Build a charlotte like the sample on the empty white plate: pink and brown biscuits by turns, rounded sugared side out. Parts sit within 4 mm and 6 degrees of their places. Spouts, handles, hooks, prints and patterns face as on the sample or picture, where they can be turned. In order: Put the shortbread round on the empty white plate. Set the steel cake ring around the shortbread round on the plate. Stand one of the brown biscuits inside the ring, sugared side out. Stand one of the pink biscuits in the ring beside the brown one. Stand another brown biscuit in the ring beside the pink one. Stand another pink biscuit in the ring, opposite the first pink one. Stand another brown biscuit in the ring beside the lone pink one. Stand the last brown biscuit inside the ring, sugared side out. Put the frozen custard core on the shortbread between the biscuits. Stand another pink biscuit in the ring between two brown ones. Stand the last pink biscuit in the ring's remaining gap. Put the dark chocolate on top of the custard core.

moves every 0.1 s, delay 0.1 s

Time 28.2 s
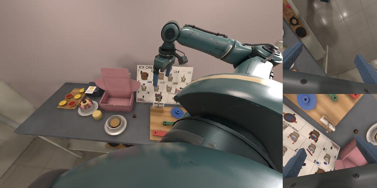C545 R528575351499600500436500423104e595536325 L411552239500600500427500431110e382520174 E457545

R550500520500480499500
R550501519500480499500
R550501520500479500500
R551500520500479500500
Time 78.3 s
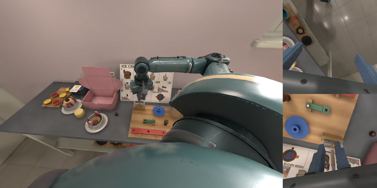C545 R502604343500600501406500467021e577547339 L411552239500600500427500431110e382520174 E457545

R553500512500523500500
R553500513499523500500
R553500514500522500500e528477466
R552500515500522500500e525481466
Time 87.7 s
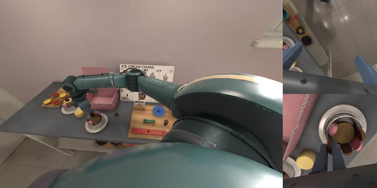C545 R419624334500600500562500421011e494561333 L411552239500600500427500431110e382520174 E457545

R500513500
R500510500
R500506500
R500503500
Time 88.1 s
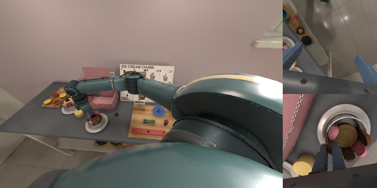C545 R419629334500600500562500421011e494564331 L411552239500600500427500431110e382520174 E457545

hold
R500501500
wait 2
R500501500500500500507
hold
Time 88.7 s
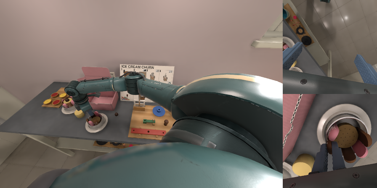C545 R419630334500600500562500421011e493564331 L411552239500600500427500431110e382520174 E457545

hold
hold
R500497500
R500492500
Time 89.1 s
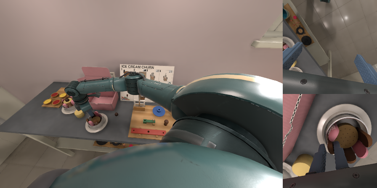C545 R419630334500600500562500421018e493564331 L411552239500600500427500431110e382520174 E457545

R501482500
R503466500
R510455499
R522454497500501500500e522481520
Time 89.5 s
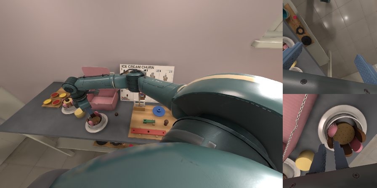C545 R420621334500600500562500421018e495561333 L411552239500600500427500431110e382520174 E457545

R536463496e533485523
R548478495500502499500
R553491495
R555498495499502500500
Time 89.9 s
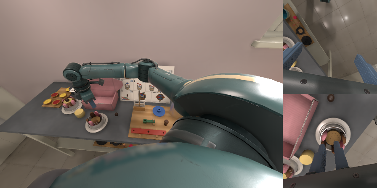C545 R434606333500600501560501420018e509555343 L411552239500600500427500431110e382520174 E457545

R556501496499502500500
R555501497500502499500
R555501498500502499500
R554501499499502499500
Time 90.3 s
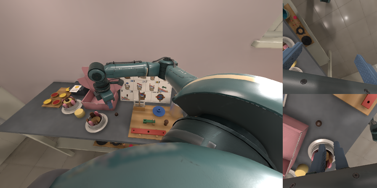C545 R459605331499600501558501419018e531556348 L411552239500600500427500431110e382520174 E457545

R554502501499502499500
R554501504499502500500
R553501506500502500500
R551501508500502499500
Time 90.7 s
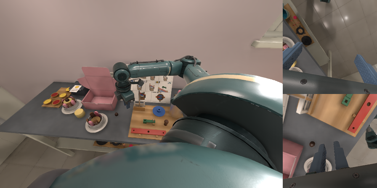C545 R482605331499600500556501417018e556554346 L411552239500600500427500431110e382520174 E457545

R550500510499502499500
R551500512499502499500
R550500514500502500500
R549500517500502500500
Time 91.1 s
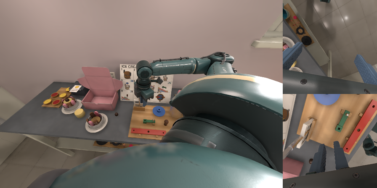C545 R505605336500600500553500415018e580546337 L411552239500600500427500431110e382520174 E457545

R549500519500502499500
R548500521500502499500e531479468
R547500523500502500500e526482468
R546500525500502500500e520486472
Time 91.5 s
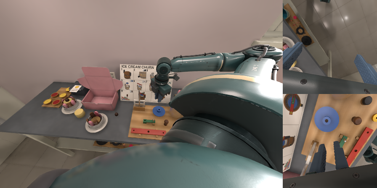C545 R526605344500600500550500414018e597535323 L411552239500600500427500431110e382520174 E457545

R547500527500502499500e516489476
R546500528500502500500
R545502530500502500500
R545506531500502499500
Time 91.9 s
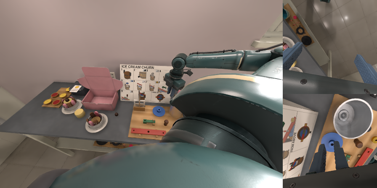C545 R546605356499600500548500412018e604530312 L411552239500600500427500431110e382520174 E457545

R544514532500502499500
R544524533500502500500
R541527532500502500500
R536521529
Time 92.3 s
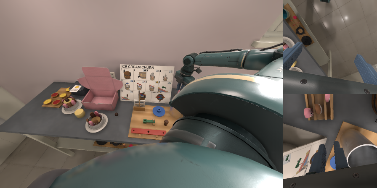C545 R566611370500600500545500411018e604530312 L411552239500600500427500431110e382520174 E457545

R527512522501501500500
R515505513
R506501506
hold
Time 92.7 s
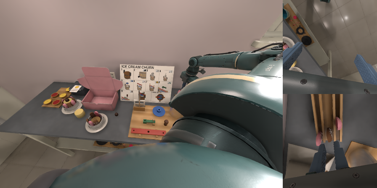C545 R578618380499600500543500410018e602532315 L411552239500600500427500431110e382520174 E457545

R500500500
hold
hold
R500505499
R500511499
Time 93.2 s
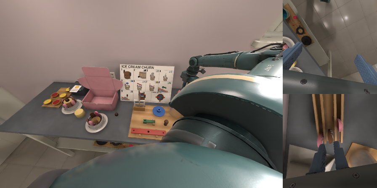C545 R579618380500600500543500410018e602532316 L411552239500600500427500431110e382520174 E457545

R500517499
R500521499
R500521499
R500518500
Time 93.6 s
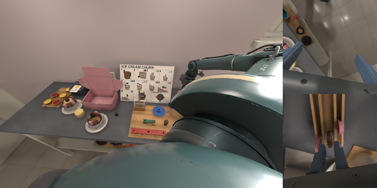C545 R579625380500600500543500410018e600533318 L411552239500600500427500431110e382520174 E457545

R501512500500500499500
R499506500
R499502500
hold
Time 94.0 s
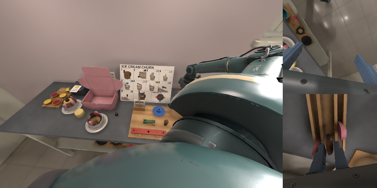C545 R579630380500600500543500410018e599535320 L411552239500600500427500431110e382520174 E457545

R501500500500500500491
hold
hold
hold
